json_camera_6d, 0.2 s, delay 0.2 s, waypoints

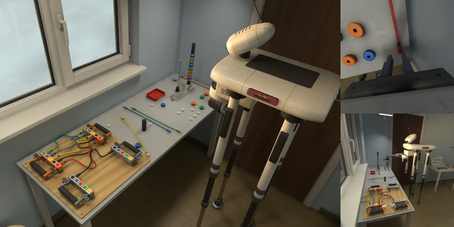R 416 -205 2162, 0 74 67, 59 -54 60, 24. Base. Camera 1155, 7 -80 -60
{"arm": {"position": [0.416, -0.205, 2.162], "rotation": [-0.809, -0.390, 0.439, 0.587, -0.543, 0.600], "gripper": 0.024}, "base": [0.000, 0.000, 0.000]}

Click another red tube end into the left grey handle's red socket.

{"arm": {"position": [0.417, -0.190, 2.184], "rotation": [-0.809, -0.390, 0.439, 0.587, -0.543, 0.600], "gripper": 0.024}, "base": [0.000, 0.000, -0.001]}
